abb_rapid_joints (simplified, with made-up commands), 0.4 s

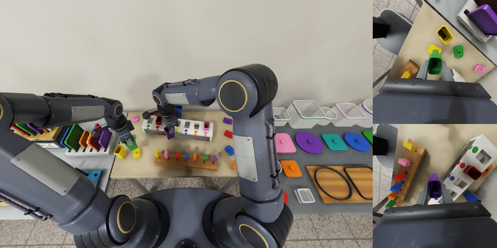R joints -38 51 -2 85 -17 57 109, 444 75 158, 0 1 -100, 88 48 0, 31. L joints 10 20 5 116 -31 46 -42, 389 265 144, -1 0 -100, 86 52 -1, 31. Torso joints 524. Base. Camera 46 0 748, 58 -1 -81, -1 -100 0
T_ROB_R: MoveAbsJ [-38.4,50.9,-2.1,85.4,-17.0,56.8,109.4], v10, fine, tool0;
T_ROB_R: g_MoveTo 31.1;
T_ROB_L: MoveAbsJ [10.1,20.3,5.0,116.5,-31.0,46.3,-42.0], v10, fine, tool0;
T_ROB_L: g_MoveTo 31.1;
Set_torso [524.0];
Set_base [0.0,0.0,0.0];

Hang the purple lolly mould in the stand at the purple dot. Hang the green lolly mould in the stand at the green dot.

T_ROB_R: MoveAbsJ [-31.7,48.8,1.9,82.1,-20.4,61.8,88.2], v150, fine, tool0;
T_ROB_R: g_MoveTo 22.3;
T_ROB_L: MoveAbsJ [3.5,26.9,3.5,103.5,-27.7,53.3,-24.6], v200, fine, tool0;
T_ROB_L: g_MoveTo 22.4;
Set_base [-0.1,-0.2,0.0];
